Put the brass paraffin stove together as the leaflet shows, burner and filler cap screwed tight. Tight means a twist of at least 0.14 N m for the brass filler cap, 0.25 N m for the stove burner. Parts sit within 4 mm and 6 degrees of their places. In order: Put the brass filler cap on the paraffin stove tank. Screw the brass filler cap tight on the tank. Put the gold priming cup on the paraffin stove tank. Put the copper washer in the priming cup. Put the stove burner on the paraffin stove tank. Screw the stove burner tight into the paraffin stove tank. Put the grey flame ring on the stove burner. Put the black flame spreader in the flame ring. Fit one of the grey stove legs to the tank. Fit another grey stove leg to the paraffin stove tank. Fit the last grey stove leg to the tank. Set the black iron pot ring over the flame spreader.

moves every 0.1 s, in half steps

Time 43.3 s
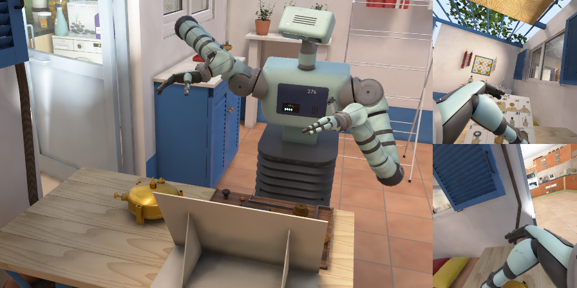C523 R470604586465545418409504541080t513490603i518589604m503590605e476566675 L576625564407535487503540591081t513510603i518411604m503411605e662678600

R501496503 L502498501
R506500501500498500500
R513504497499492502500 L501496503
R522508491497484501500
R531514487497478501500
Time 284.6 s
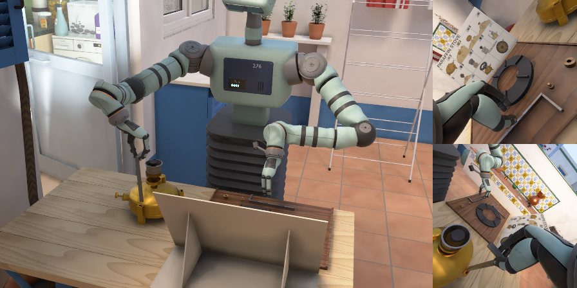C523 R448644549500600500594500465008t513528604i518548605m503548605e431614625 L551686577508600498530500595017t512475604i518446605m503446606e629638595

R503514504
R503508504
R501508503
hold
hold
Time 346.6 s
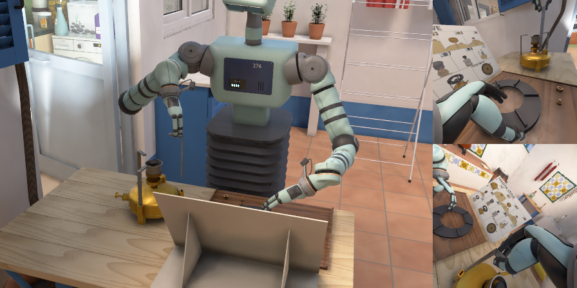C523 R475633573506600500516499401008t513528604i518548605m504548605e426630640 L553686554462579548578500562062t512498605i518424606m503423606e622657611

hold
hold
R501496503
hold
hold
hold
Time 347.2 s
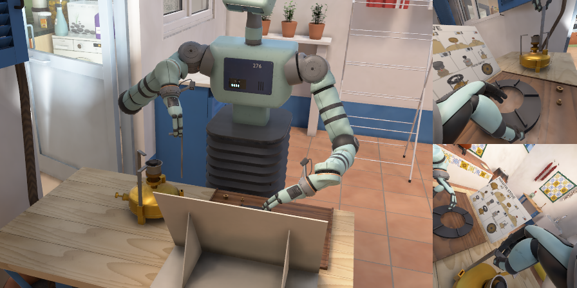C523 R475633573506600500516499401008t513528604i518548605m504548605e426630640 L553686554462579548578500562062t512498605i518424606m503423606e622657611

hold
R499506502e509514500
R499516502
R499524502
R502530501
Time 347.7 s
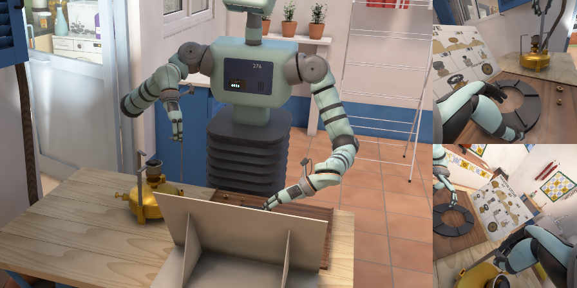C523 R475638572506600500516500401008t513528604i518548605m504548605e427634641 L553686554462579548578500562062t512498605i518424606m503423606e622657611

R502532501
R501528503
R501522503
R501516503
R499512502
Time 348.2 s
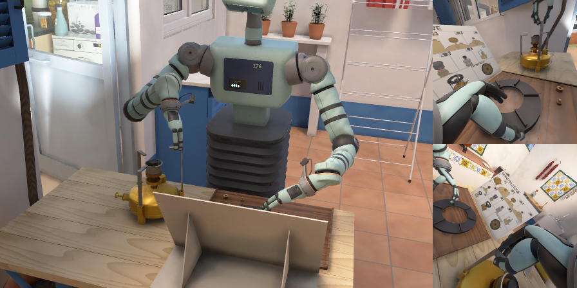C523 R475645572506600500516499401008t513528604i518548605m504548605e429639645 L553686554462579548578500562062t512498605i518424606m503423606e622657611

R499508502
hold
R501498503
hold
hold
hold
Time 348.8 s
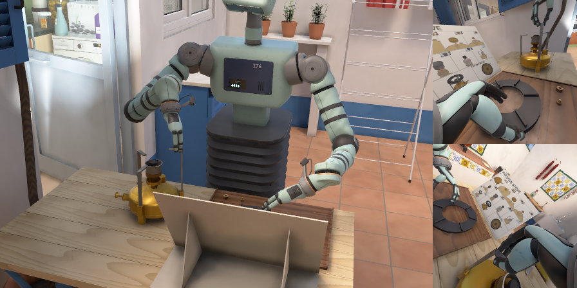C523 R475646572506600500516499401008t513528604i518548605m504548605e429640645 L553686554462579548578500562062t512498605i518424606m503423606e622657611

R499498502
R499500502
R501500503
hold
hold
hold
